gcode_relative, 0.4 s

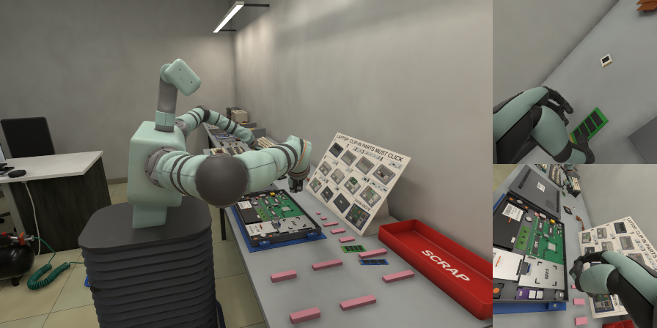R 451 -247 162, 0 0 -100, 58 82 0, 0, tips 28 66 80, 24 92 102, 5 34 53. L 586 531 22, 1 1 -100, -99 -10 -1, 25, tips 13 -13 91, 13 -66 91, 6 -36 63. Base. Camera 127 -943 534, 22 92 -32, 97 -25 -3

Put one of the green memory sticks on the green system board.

T2 G91 G1 X0.6 Y2.6 Z-19.3 A-0.1 B0.6 C0.0 S25.0
